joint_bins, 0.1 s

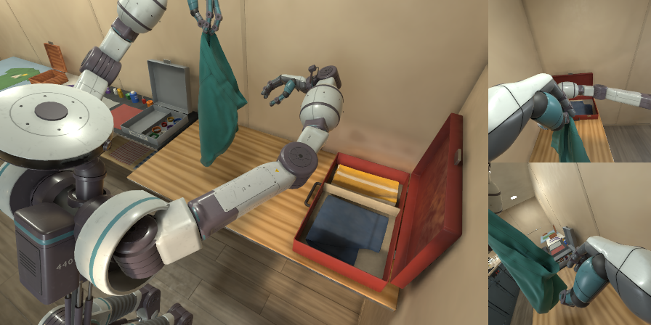R joints 116 30 -69 43 141 -92 -11, 860 -155 428, -63 56 -53, 63 77 6, 58, tips 21 19 153, 30 97 155, 5 97 154. L joints 137 24 -62 58 132 -96 -8, 709 26 725, -38 -27 -88, -30 94 -16, 0, tips 11 -59 148, 28 -62 153, 4 -73 156. Torso joints 437. Base. Camera -77 -621 1006, 62 41 -67, 51 -86 -4

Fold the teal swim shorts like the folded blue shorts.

129 123 128 120 128 123 126 128 128 128 128 128 128 128 128 128 128 128 127 129 127 129 125 125 0 128 128 128 128 128 128 128 128 128 128 128 128 128
